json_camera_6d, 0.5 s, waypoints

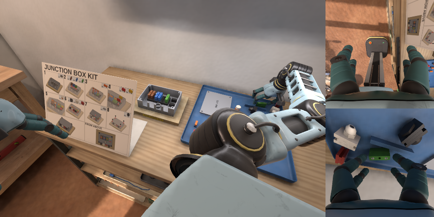R 516 -46 751, 3 42 91, -100 -6 6, 54, tips 19 -35 131, 19 35 131, -19 35 131, -19 -35 131. L -281 93 299, 0 71 71, 51 -61 61, 112, tips 19 66 131, 19 -66 131, -19 -66 131, -19 66 131. Base. Head -59 45. Camera 543, 0 -70 -71
{"right": {"position": [0.516, -0.046, 0.751], "rotation": [-0.075, 0.907, -0.415, -0.997, -0.057, 0.056], "gripper": 0.054, "thumb": [0.019, -0.035, 0.131], "index": [0.019, 0.035, 0.131], "middle": [-0.019, 0.035, 0.131], "ring": [-0.019, -0.035, 0.131]}, "left": {"position": [-0.281, 0.093, 0.299], "rotation": [-0.858, -0.363, 0.364, 0.514, -0.608, 0.605], "gripper": 0.112, "thumb": [0.019, 0.066, 0.131], "index": [0.019, -0.066, 0.131], "middle": [-0.019, -0.066, 0.131], "ring": [-0.019, 0.066, 0.131]}, "base": [0.000, 0.000, 0.000], "head": [-1.031, 0.786]}

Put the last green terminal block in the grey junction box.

{"right": {"position": [0.516, -0.046, 0.751], "rotation": [-0.074, 0.906, -0.417, -0.997, -0.056, 0.056], "gripper": 0.028, "thumb": [0.019, -0.027, 0.131], "index": [0.019, 0.027, 0.131], "middle": [-0.019, 0.027, 0.131], "ring": [-0.019, -0.027, 0.131]}, "left": {"position": [-0.281, 0.093, 0.299], "rotation": [-0.858, -0.363, 0.364, 0.514, -0.608, 0.606], "gripper": 0.112, "thumb": [0.019, 0.066, 0.131], "index": [0.019, -0.066, 0.131], "middle": [-0.019, -0.066, 0.131], "ring": [-0.019, 0.066, 0.131]}, "base": [0.000, 0.000, 0.000], "head": [-1.031, 0.786]}
